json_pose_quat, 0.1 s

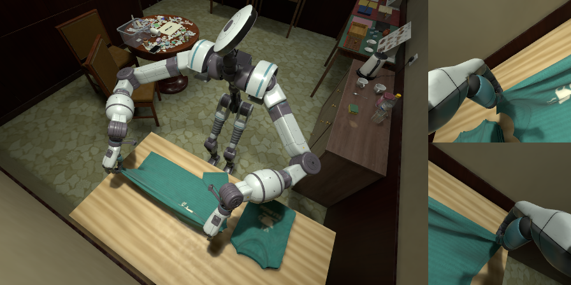R 790 -306 978, 0 0 -100, 100 -2 0, 0, tips 21 53 151, 25 70 154, 6 66 152. L 800 305 980, -1 1 -100, -100 0 1, 0, tips 20 -51 152, 25 -71 154, 5 -68 153. Base. Camera 985 370 2012, -51 -24 -83, -49 87 5
{"right": {"position": [0.790, -0.306, 0.978], "rotation": [0.000, 0.713, 0.702, -0.002], "gripper": 0.000, "thumb": [0.021, 0.053, 0.151], "index": [0.025, 0.070, 0.154], "middle": [0.006, 0.066, 0.152]}, "left": {"position": [0.800, 0.305, 0.980], "rotation": [0.001, 0.707, -0.707, -0.005], "gripper": 0.000, "thumb": [0.020, -0.051, 0.152], "index": [0.025, -0.071, 0.154], "middle": [0.005, -0.068, 0.153]}, "base": [0.000, 0.000, 0.000]}

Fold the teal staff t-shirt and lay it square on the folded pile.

{"right": {"position": [0.812, -0.307, 0.964], "rotation": [0.003, 0.713, 0.701, 0.000], "thumb": [0.026, 0.084, 0.136], "index": [0.029, 0.045, 0.144], "middle": [0.007, 0.058, 0.148]}, "left": {"position": [0.821, 0.305, 0.966], "rotation": [-0.002, 0.708, -0.707, -0.003], "thumb": [0.026, -0.084, 0.135], "index": [0.029, -0.047, 0.143], "middle": [0.006, -0.058, 0.148]}}
